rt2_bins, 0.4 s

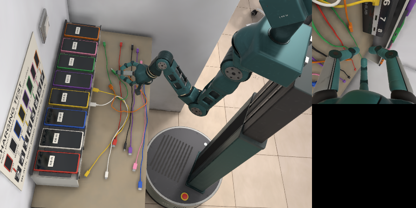R 500 17 81, 87 6 -50, 49 -32 81, 28, tips 0 -22 152, 19 11 153, -19 11 152. Base. Camera 205 733 1228, 7 -49 -87, -89 -41 17

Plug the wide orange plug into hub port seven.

0 131 133 132 58 124 188 207 128 128 128 128 128 128 128 128 128 128 128 128
